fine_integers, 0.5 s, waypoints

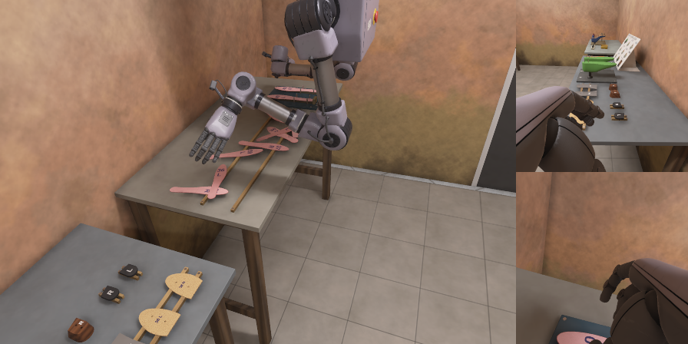R 420 -518 921, 32 -25 -91, -17 -96 20, 29, tips 16 16 109, 24 76 110, 5 43 74, -11 40 66, -27 38 59. L 328 399 1053, 58 21 -79, 27 -96 -5, 96, tips 15 12 123, 26 -105 124, 5 -106 125, -16 -106 122, -40 -102 103. Base. Camera -260 1184 1628, 37 -72 -58, -91 -40 -9
41981,-51850,92083,28604,-1995,5108,2860,1556,1627,10872,2359,7641,11014,500,4333,7424,-1130,4005,6592,-2703,3750,5908,32820,39941,105295,-28207,-3689,-9531,9600,1502,1199,12308,2592,-10543,12443,500,-10620,12530,-1612,-10637,12167,-3973,-10203,10318,0,0,0

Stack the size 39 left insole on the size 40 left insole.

41174,-49520,95555,26727,-1533,7673,2898,1587,1612,10865,2395,7567,11005,500,4338,7356,-1149,4002,6541,-2735,3769,5840,32834,39930,105300,-28210,-3688,-9539,9600,1500,1195,12310,2592,-10540,12445,500,-10616,12531,-1612,-10637,12167,-3972,-10201,10319,-19,13,1
